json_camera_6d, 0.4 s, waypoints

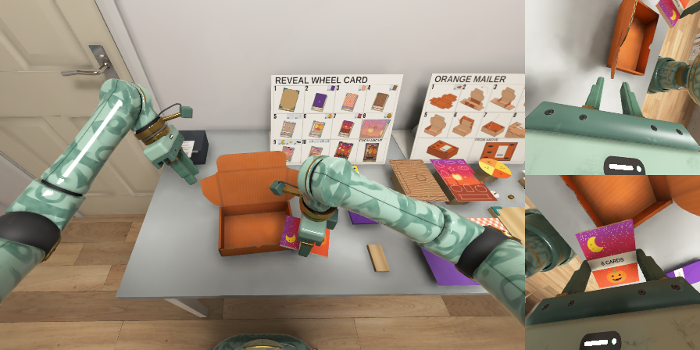R 105 142 512, 1 64 77, 27 -74 62, 79. L -179 0 545, 45 71 54, 11 56 -82, 30. Base. Head 0 51. Camera 593, 0 -63 -78
{"right": {"position": [0.105, 0.142, 0.512], "rotation": [-0.963, -0.204, 0.178, 0.271, -0.738, 0.618], "gripper": 0.079}, "left": {"position": [-0.179, 0.000, 0.545], "rotation": [0.883, -0.436, -0.173, 0.114, 0.557, -0.823], "gripper": 0.030}, "base": [0.000, 0.000, 0.000], "head": [0.001, 0.889]}

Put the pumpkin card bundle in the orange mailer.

{"right": {"position": [-0.016, 0.104, 0.551], "rotation": [-0.995, 0.076, -0.063, -0.099, -0.767, 0.634], "gripper": 0.069}, "left": {"position": [-0.179, 0.000, 0.545], "rotation": [0.883, -0.436, -0.173, 0.114, 0.557, -0.823], "gripper": 0.030}, "base": [0.000, 0.000, 0.000], "head": [0.001, 0.889]}
